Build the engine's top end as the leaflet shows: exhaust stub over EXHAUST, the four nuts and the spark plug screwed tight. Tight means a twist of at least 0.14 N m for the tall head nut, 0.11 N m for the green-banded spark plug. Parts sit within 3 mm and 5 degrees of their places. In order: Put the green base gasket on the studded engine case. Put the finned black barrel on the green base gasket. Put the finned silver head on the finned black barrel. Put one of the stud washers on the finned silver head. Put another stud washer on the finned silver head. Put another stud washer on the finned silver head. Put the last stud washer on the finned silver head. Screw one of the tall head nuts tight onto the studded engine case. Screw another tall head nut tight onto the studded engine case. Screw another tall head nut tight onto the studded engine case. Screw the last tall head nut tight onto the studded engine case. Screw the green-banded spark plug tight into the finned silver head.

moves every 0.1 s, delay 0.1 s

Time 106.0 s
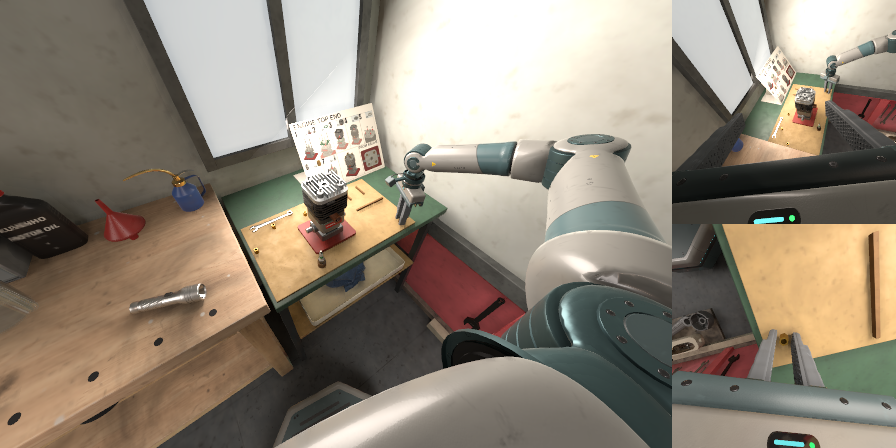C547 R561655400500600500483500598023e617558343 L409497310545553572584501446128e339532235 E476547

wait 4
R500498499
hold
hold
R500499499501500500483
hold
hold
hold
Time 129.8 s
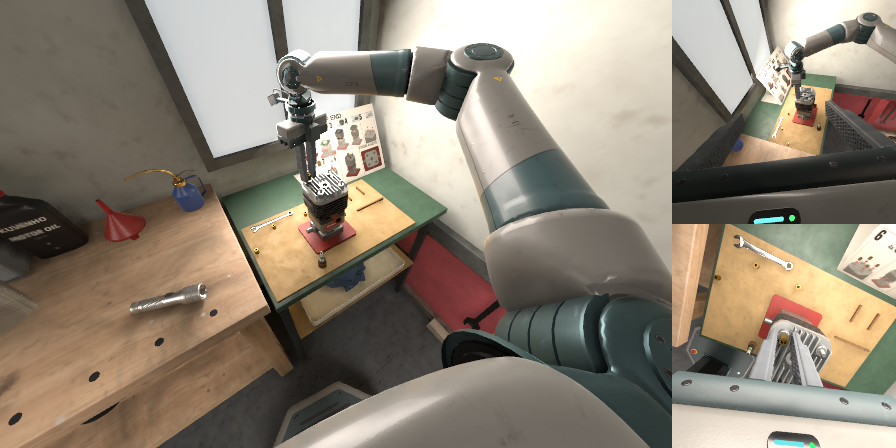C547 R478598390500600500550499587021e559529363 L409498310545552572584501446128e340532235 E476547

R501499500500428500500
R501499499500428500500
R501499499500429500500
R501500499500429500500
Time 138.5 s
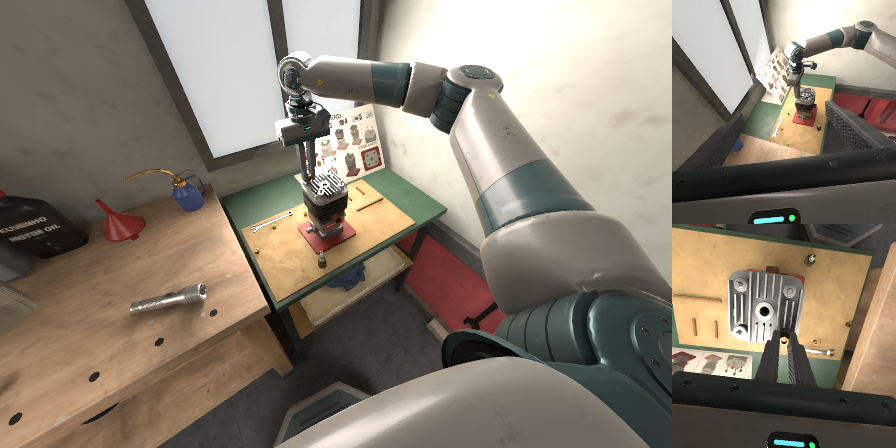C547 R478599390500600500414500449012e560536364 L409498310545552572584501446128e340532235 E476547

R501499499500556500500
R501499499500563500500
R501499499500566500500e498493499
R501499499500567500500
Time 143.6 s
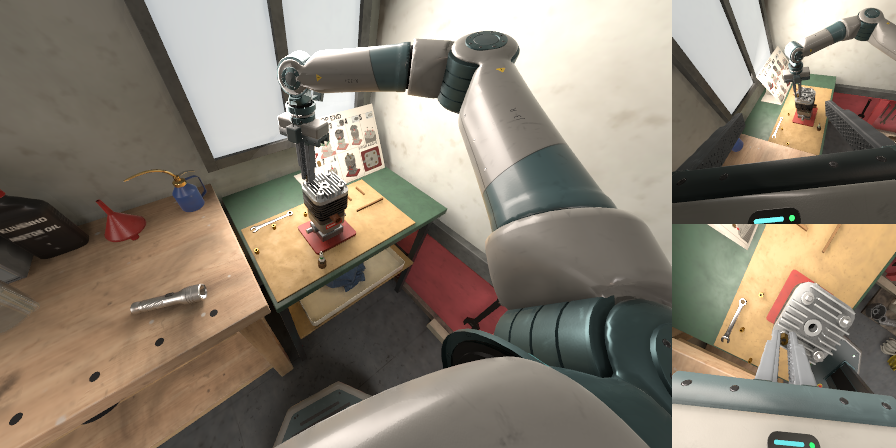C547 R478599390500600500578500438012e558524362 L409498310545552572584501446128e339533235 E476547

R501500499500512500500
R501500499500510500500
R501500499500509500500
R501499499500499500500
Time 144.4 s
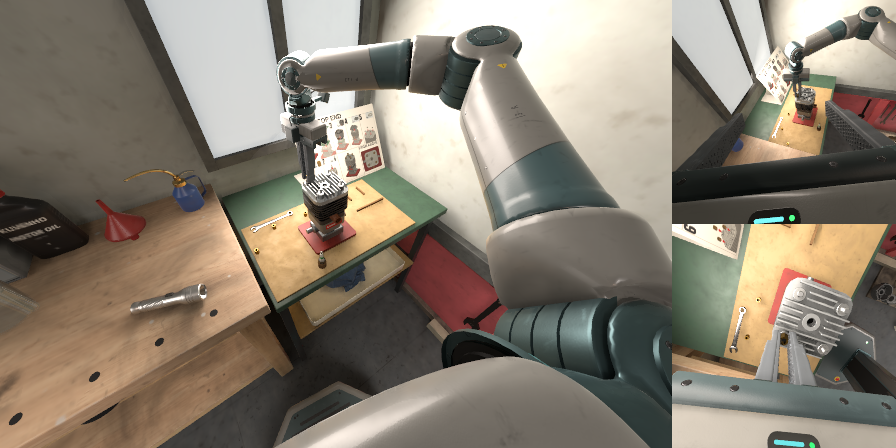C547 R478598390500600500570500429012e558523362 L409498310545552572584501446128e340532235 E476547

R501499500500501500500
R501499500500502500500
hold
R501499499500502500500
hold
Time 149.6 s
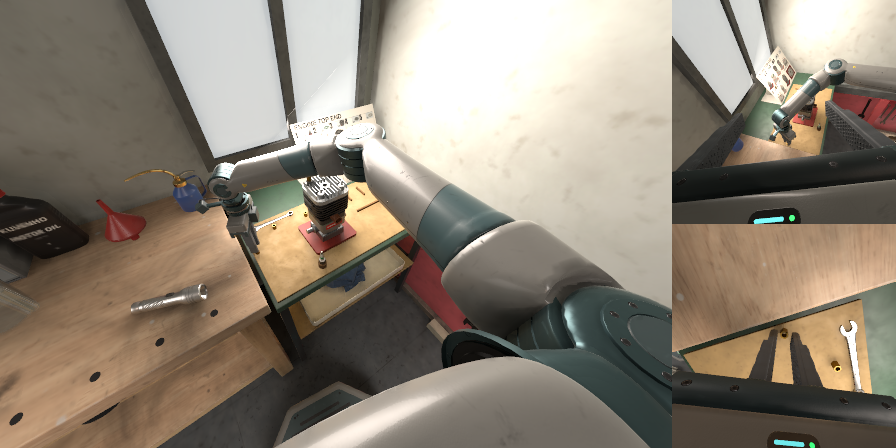C547 R431649363500600500487500599021e514560358 L409498310545552572584501446128e340532235 E476547

hold
R501499499500500500500
R501499499500499500500
R501499499500497500500
R501499500500496500500
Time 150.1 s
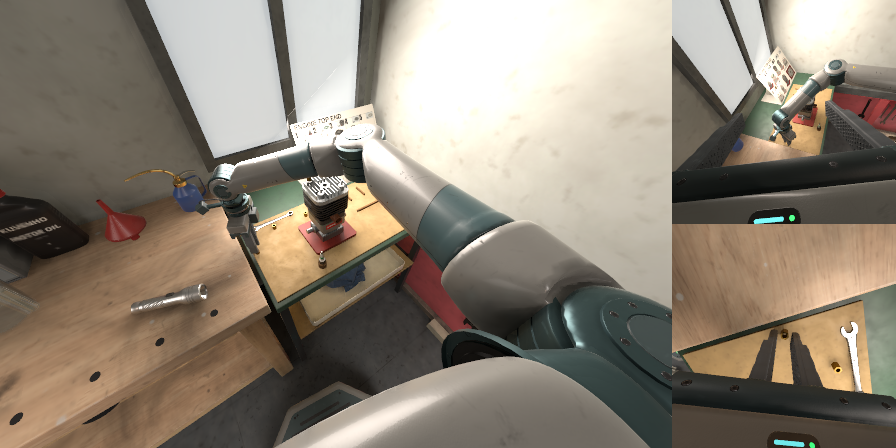C547 R431650363500600500486500599021e514560358 L409498310545552572584501446128e340532235 E476547

R501499500500495500500
R501499500500495500500
R501500499500495500500
R501500499500495500500
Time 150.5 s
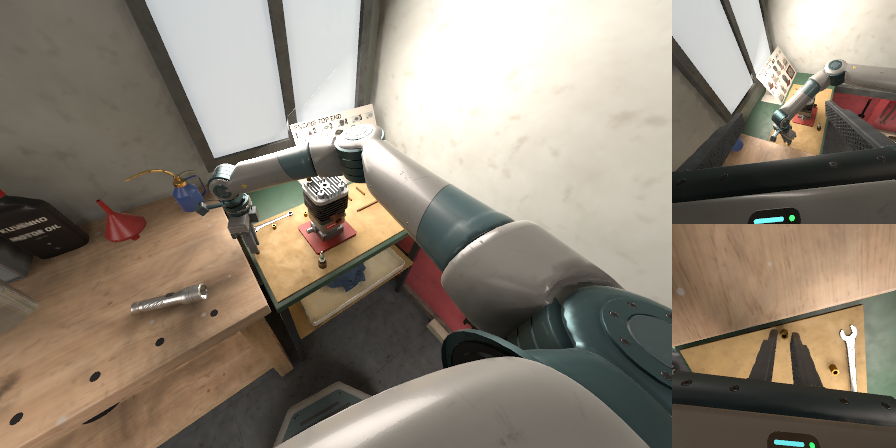C547 R431650363500600500481500598021e514560358 L409498310545552572584501446128e340532235 E476547

R501500500500495500500
R502499500500495500500
R502499500500495500500e497499499
R502499499500495501500e498498500
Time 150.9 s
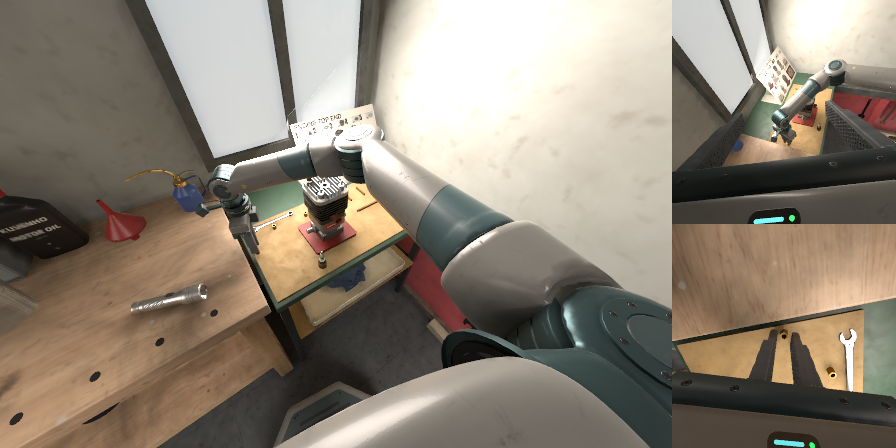C547 R431650363501600500475500597021e513560358 L409498310545552572584501446128e340532235 E476547

R501499500500495501500
R501500499500495500500
R501500500500495500500
R501500499500495500500
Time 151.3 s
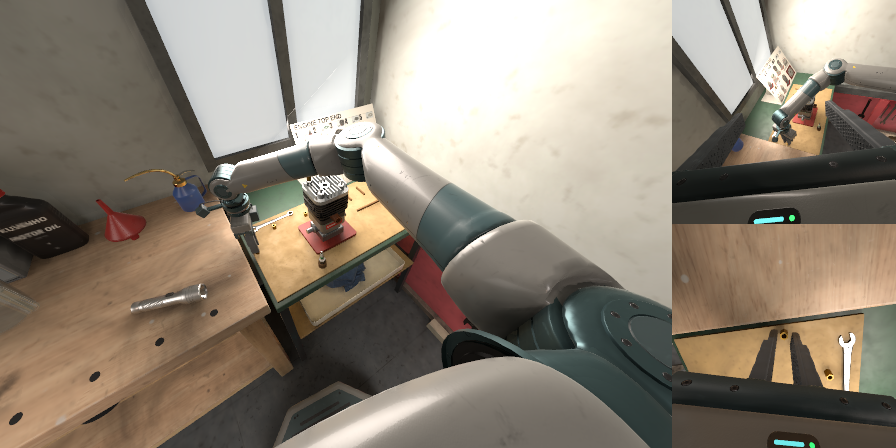C547 R431650363500600500470500595021e513559358 L409498310545552572584501446128e340532235 E476547

R501500500500495500500
R501500499500495500500
R501500500500495500500
R501500499500495500500
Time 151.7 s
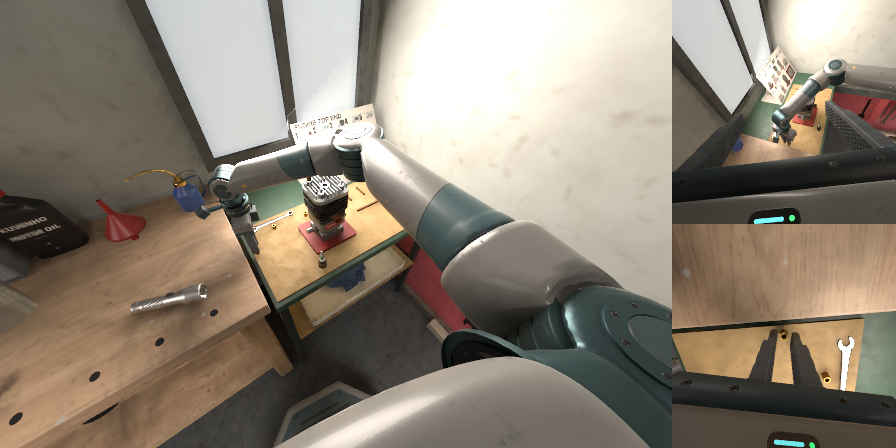C547 R431650363500600500464500593021e513559358 L409498310545552572584501446128e340532235 E476547

R501499500500495501500
R502499499500495501500
R502499500500495500500
R502500500500495500500
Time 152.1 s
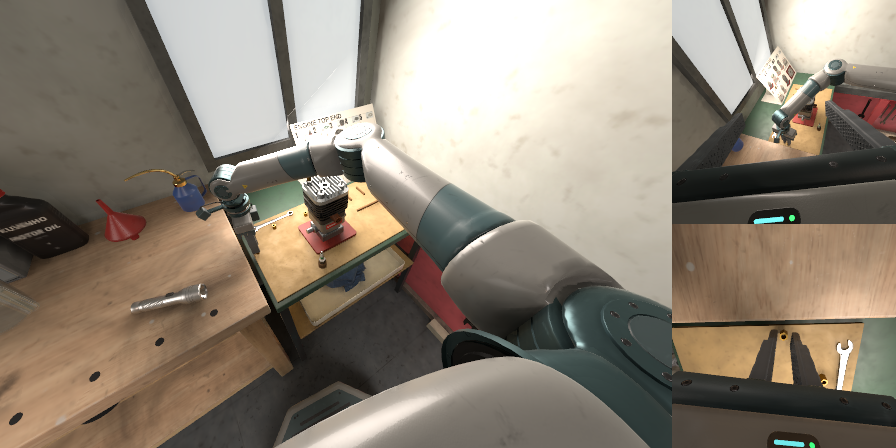C547 R431650364500600500458500591021e514559358 L409498310545552572584501446128e340532235 E476547

R501501500500495500500
R501503499
R501505499
R501506499
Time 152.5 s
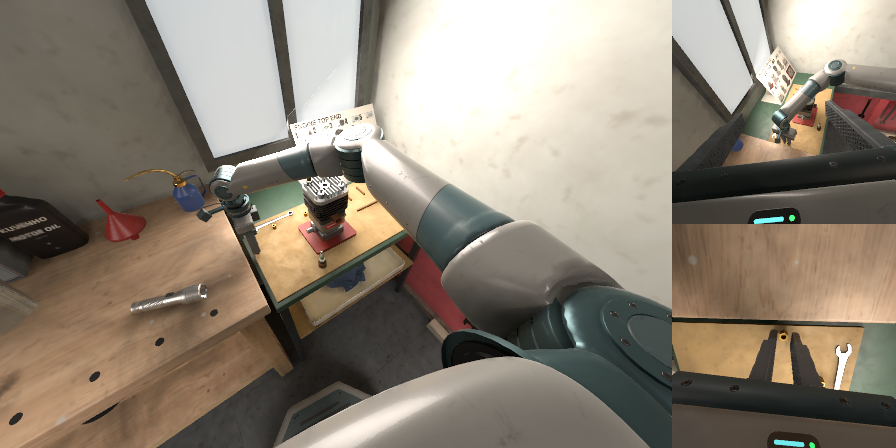C547 R431651364500600500455500589021e513560358 L409498310545552572584501446128e340532235 E476547

R501506500
R501506500
R501506500
R501506499
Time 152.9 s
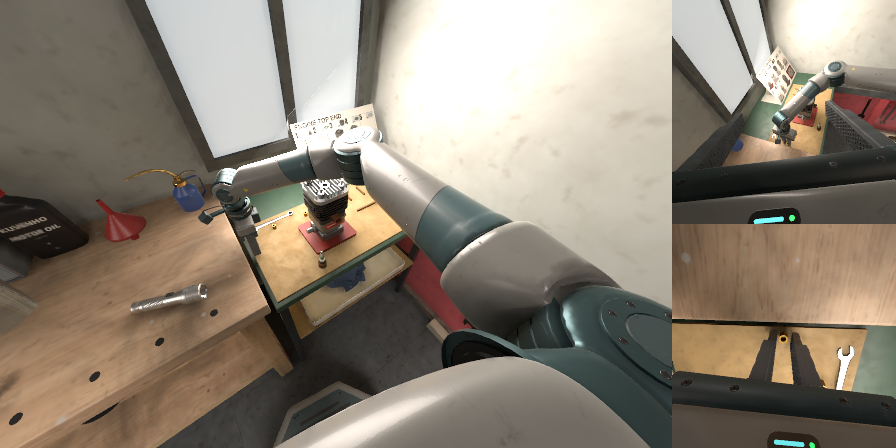C547 R431654364500600500454500589021e513561358 L409498310545552572584501446128e340532235 E476547

R502506499
hold
R501502499
hold
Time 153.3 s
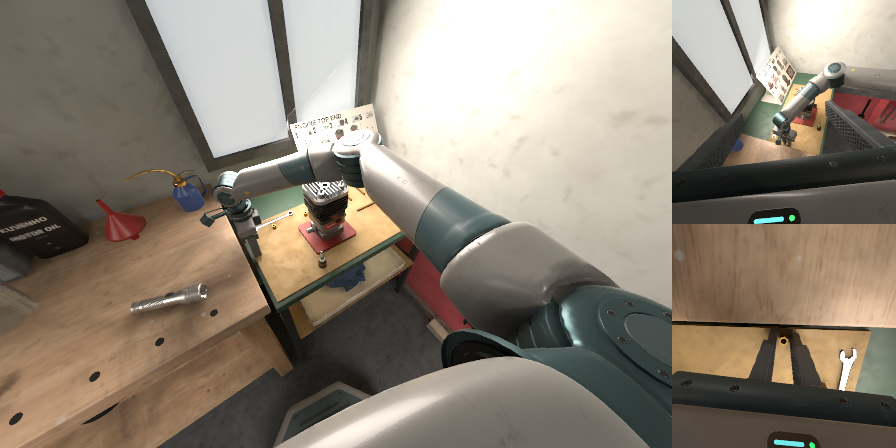C547 R431655364500600500454500589021e513563358 L409498310545552572584501446128e340532235 E476547

hold
hold
R501499499500500500485
hold
hold
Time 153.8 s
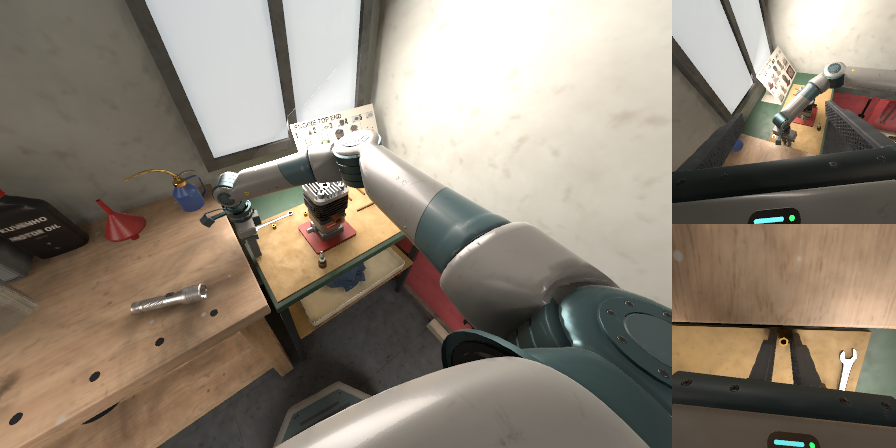C547 R431656364500600500454500589012e513563358 L409498310545552572584501446128e340532235 E476547

hold
R502496500
R503485500500498500500
R505471501500495500500
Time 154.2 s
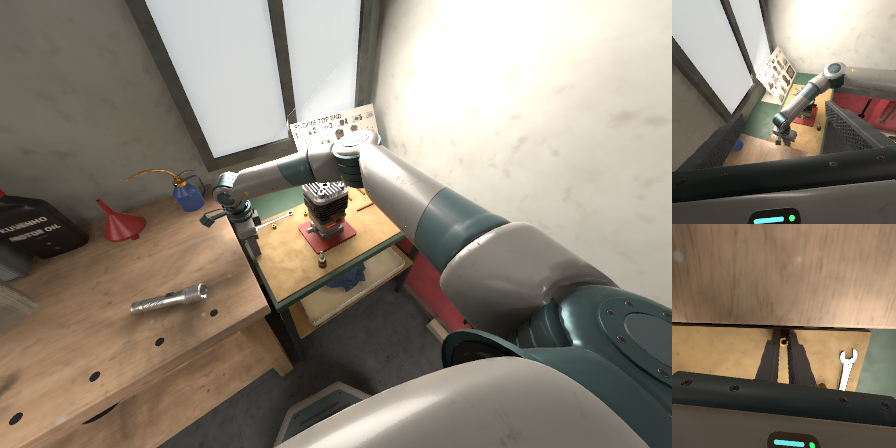C547 R431655364500600500454500589012e513562358 L409498310545552572584501446128e340532235 E476547

R512457503500486500500
R521447506500477500500
R529442508500468500500
R533440509500463500500
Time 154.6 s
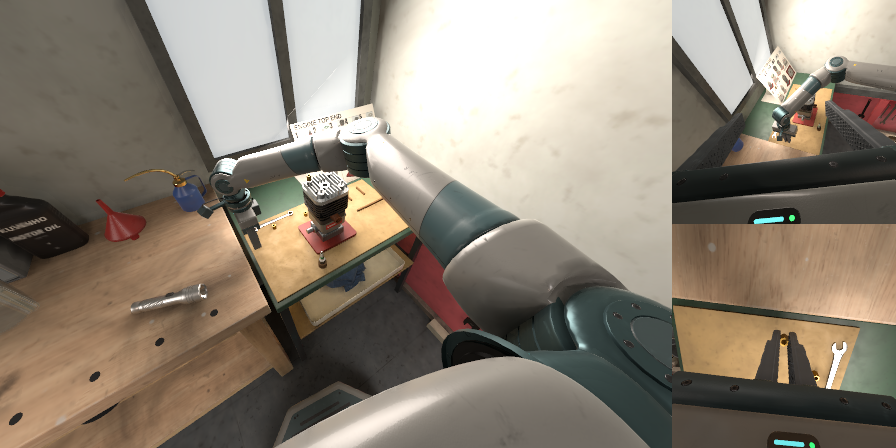C547 R435642365500600500440500580012e520553361 L409498310545552572584501446128e340532235 E476547

R535439510499460500500
R535440510499459499500
R536440510499458499500
R536440510500457499500
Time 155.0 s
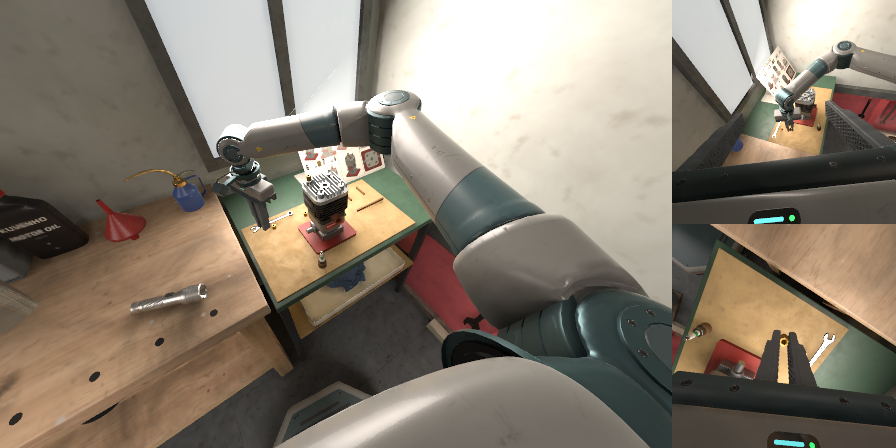C547 R446622368500600500411500546012e532542364 L409498310545552572584501446128e340532235 E476547

R538441511500457500500
R541443512500456500500e537471500
R544446513500456499500
R548449513500455499500
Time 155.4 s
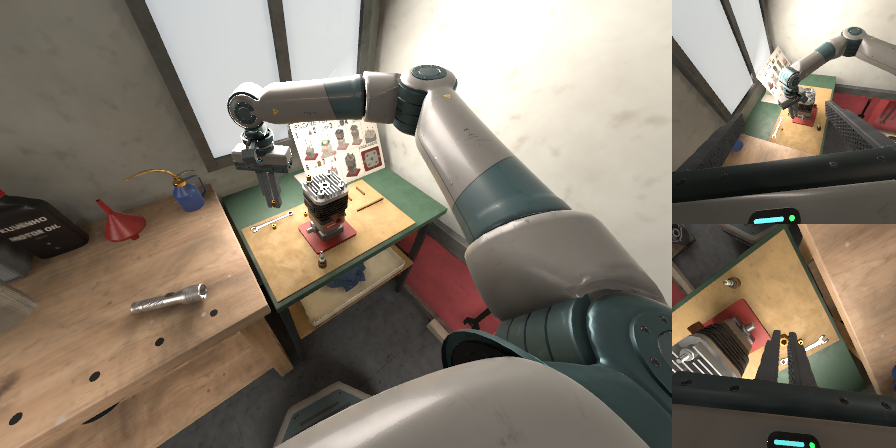C547 R458604372500600500400500499012e545532364 L409498310545552572584501446128e340532235 E476547

R552455515500454499500
R556463516500453499500
R561473518500453499500
R564483519500455500500
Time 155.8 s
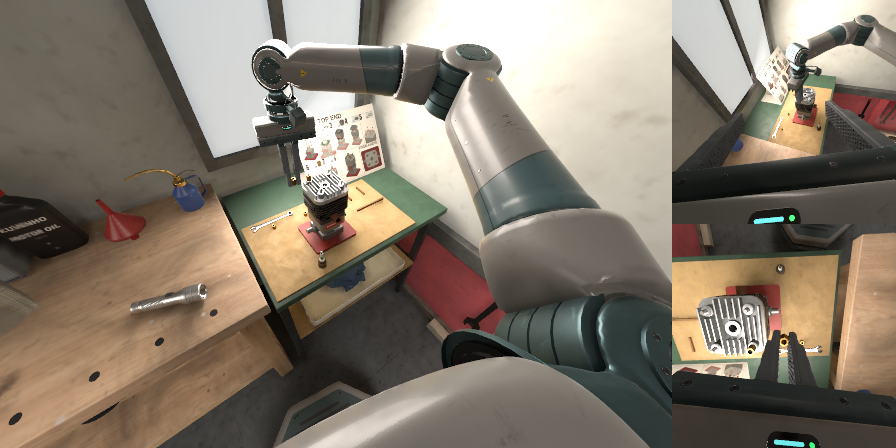C547 R474590377500600500414500449012e561528363 L409498310545552572584501446128e340532235 E476547

R565492520500457500500
R563500519500460499500e551509492
R551509515500468499500
R536516509500478499500
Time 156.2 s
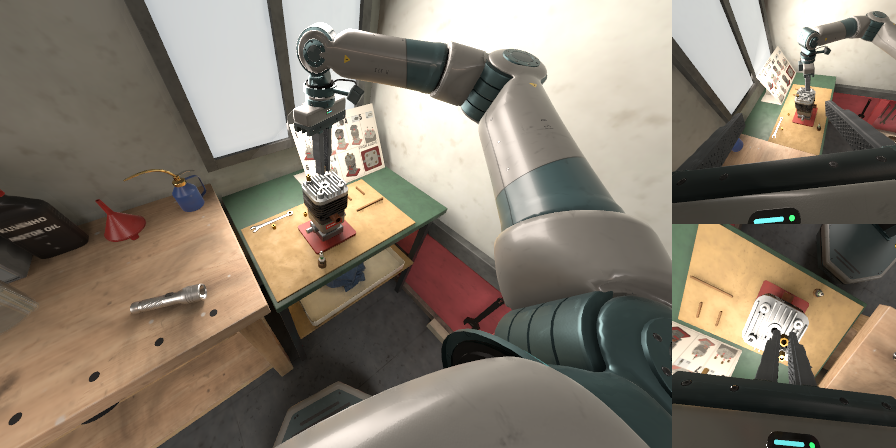C547 R492587383499600500443500418012e574530361 L409498310545552572584501446128e339532235 E476547

R519515504500488499500
hold
hold
hold
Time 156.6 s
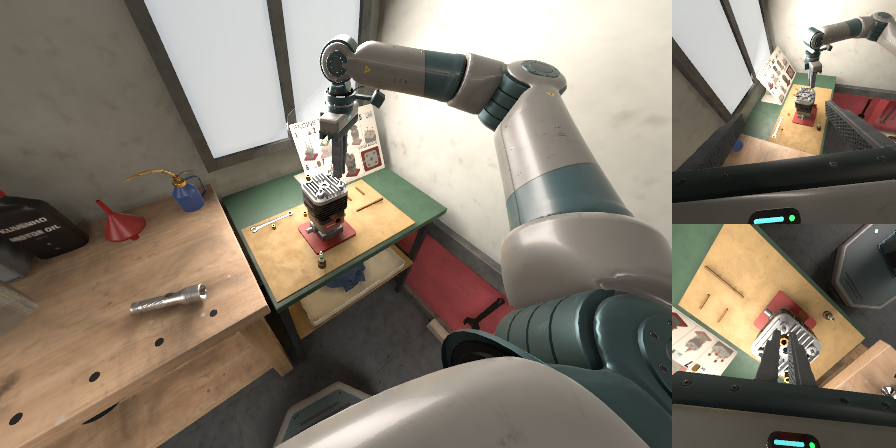C547 R501592386500600500460500408012e582534360 L409498310545552572584501446128e339533235 E476547

R501499499
hold
R503500498
R505503497500500501500
R506506496
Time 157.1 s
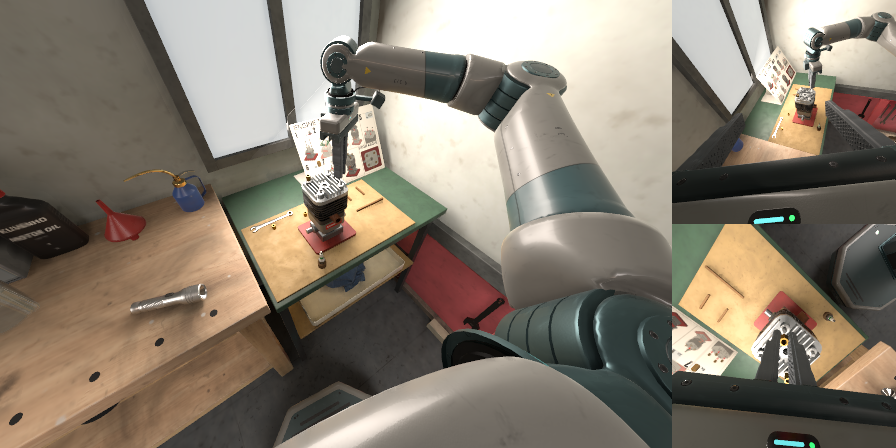C547 R501592385501600500460500408012e582534360 L409498310545552572584501446128e339533235 E476547

R505507497
R503506498
hold
R501501499
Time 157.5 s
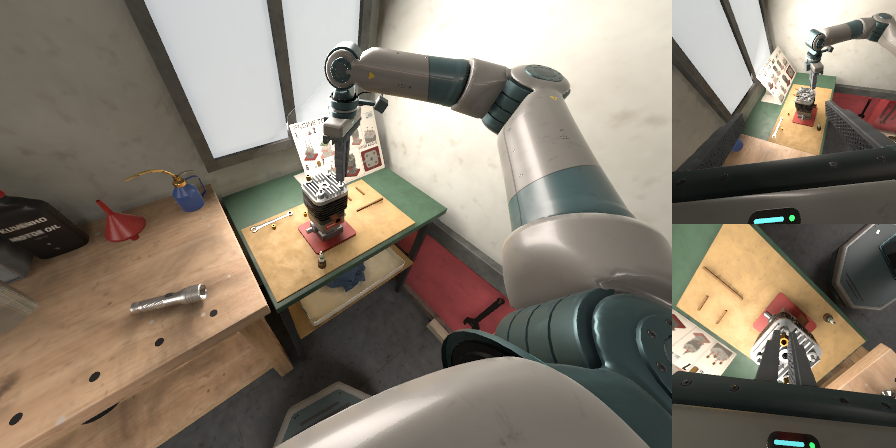C547 R502594385500600500460500408012e584535359 L409498310545552572584501446128e339533235 E476547

hold
hold
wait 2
R500501499
R500503499
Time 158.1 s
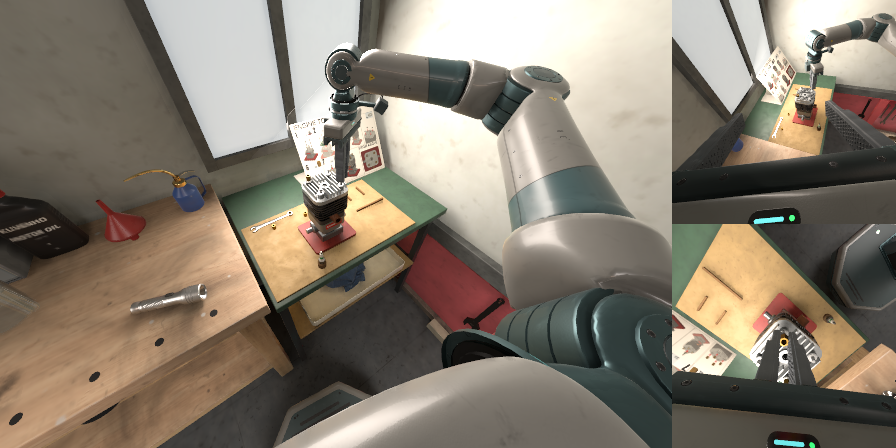C547 R503595385500600500460500408012e584535359 L409498310545552572584501446128e339533235 E476547

R500505499
R501506499
R501505499
R501504499
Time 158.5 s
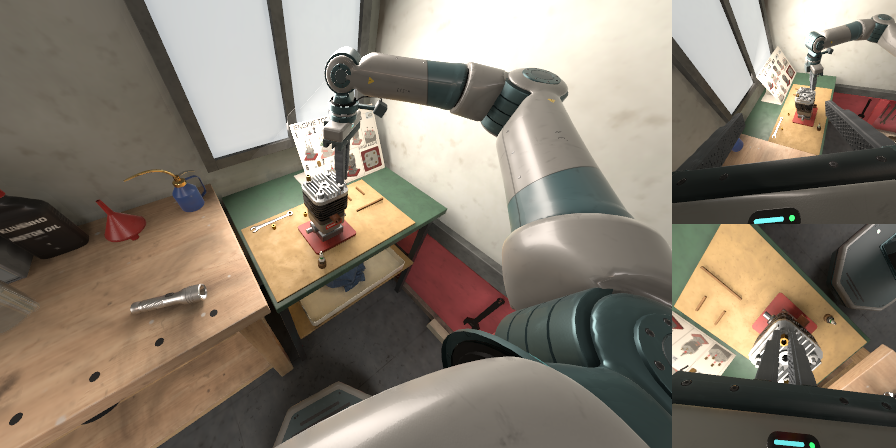C547 R503597385500600500460500408012e584536359 L409498310545552572584501446128e339532235 E476547

R501503499
R501503499
hold
R501501499
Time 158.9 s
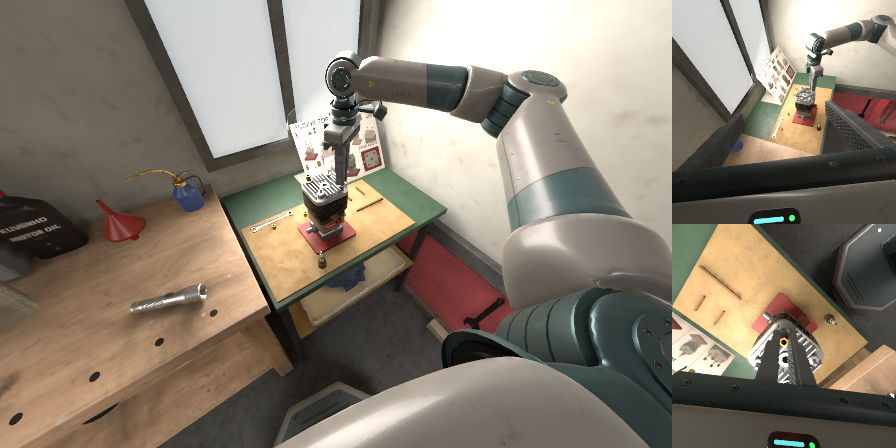C547 R502598385500600500460500408012e584537359 L409498310545552572584501446128e339532235 E476547

hold
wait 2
R501501499500521500500
R501501499500543500500e498496500
R501501499500560500500
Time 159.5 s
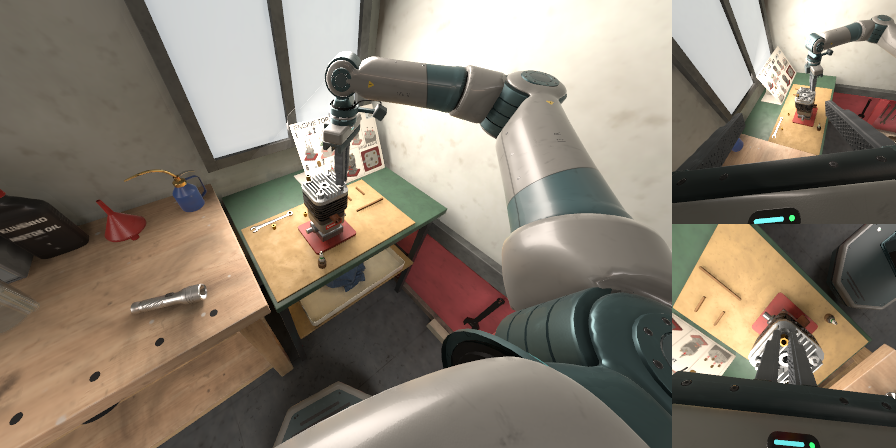C547 R502598385500600500450500413012e584537360 L409498310545552572584501446128e339533235 E476547

R501501498500566500500
R501501498499568500500
R500501499499569500500e497494500
R500501499499569500500
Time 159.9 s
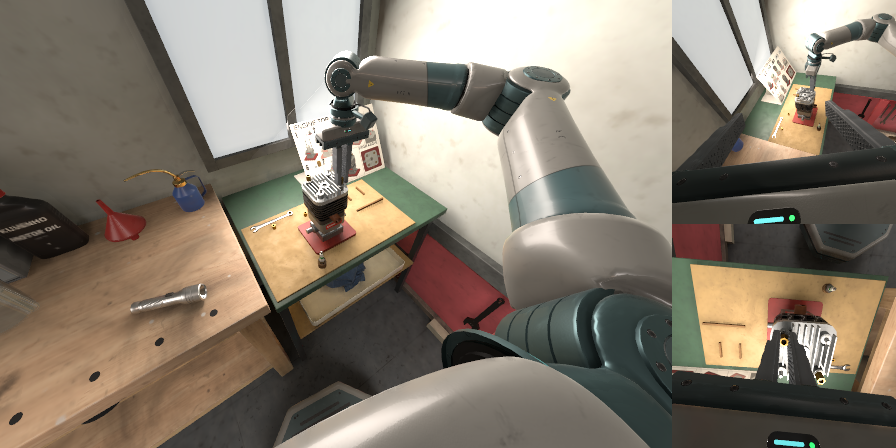C547 R502598385500600501405500468012e584535359 L409498310545552572584501446128e339532235 E476547

R500501499499570500500
R500501499499570500500
R500501499499570500500
R500501499500569500500e497495500
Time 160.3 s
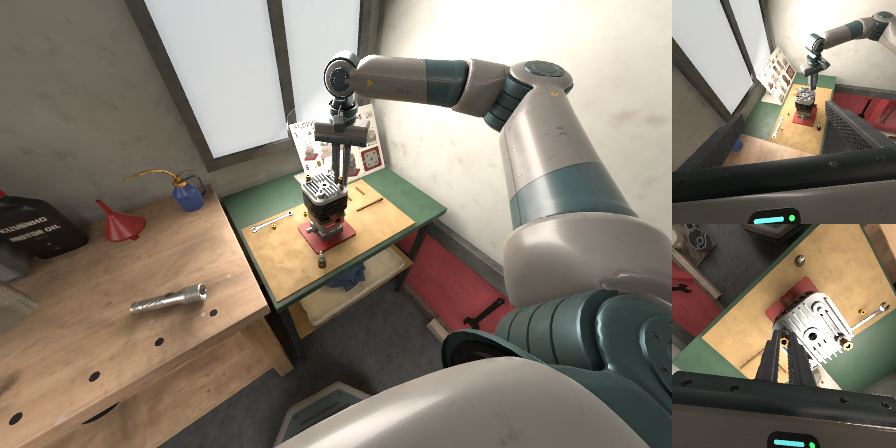C547 R502598385500600500410500544012e583533359 L409498310545552572584501446128e339532235 E476547

R500501499500569500500
R500501499500569500500
R501501500500570500500
R501501500500570500500e497494500
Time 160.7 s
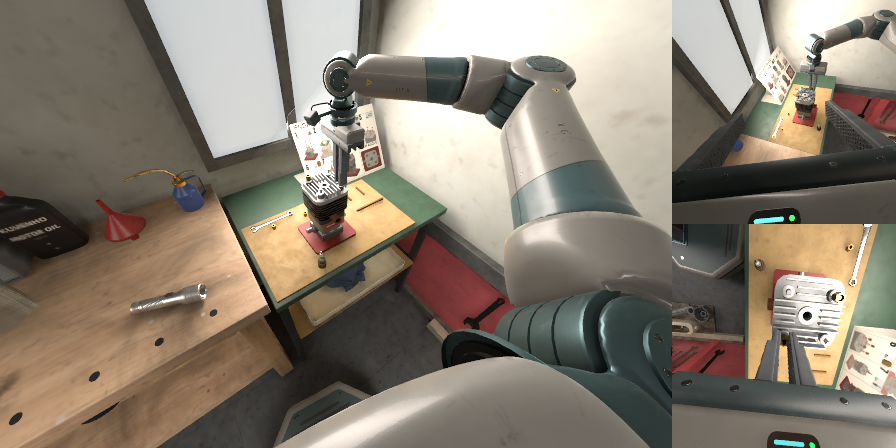C547 R502598385500600500466500594012e583531359 L409498310545552572584501446128e339532235 E476547

R501501500500570500500
R501501500500569500500
R501501500500569500500
R501501500500569500500e498494499
